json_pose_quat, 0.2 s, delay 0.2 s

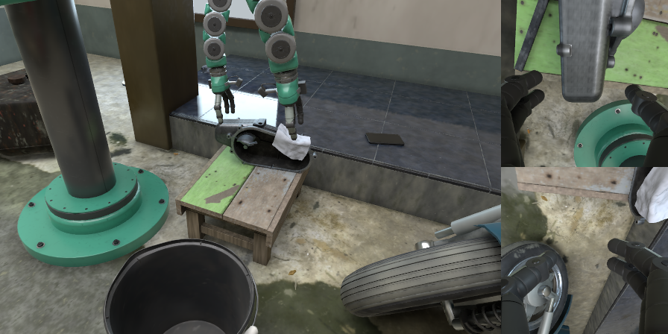R 722 47 479, 22 16 -96, -7 99 14, 55, tips 0 -39 146, 12 33 147, -12 33 147. L 431 273 372, 18 -6 -98, 2 -100 6, 91, tips 0 55 145, 12 -54 147, -12 -54 147. Camera 826 -808 903, -22 80 -55, 96 28 3
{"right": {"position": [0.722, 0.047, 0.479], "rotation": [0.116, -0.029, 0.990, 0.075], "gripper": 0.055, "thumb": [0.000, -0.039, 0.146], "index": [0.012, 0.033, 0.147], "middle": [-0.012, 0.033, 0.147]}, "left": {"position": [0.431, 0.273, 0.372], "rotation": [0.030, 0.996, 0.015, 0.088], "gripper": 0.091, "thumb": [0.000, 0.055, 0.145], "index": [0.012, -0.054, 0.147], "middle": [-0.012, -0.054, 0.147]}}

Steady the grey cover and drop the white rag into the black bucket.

{"right": {"position": [0.692, 0.134, 0.457], "rotation": [0.155, -0.011, 0.983, 0.101], "gripper": 0.051, "thumb": [0.000, -0.034, 0.146]}, "left": {"position": [0.427, 0.271, 0.367], "gripper": 0.092}}
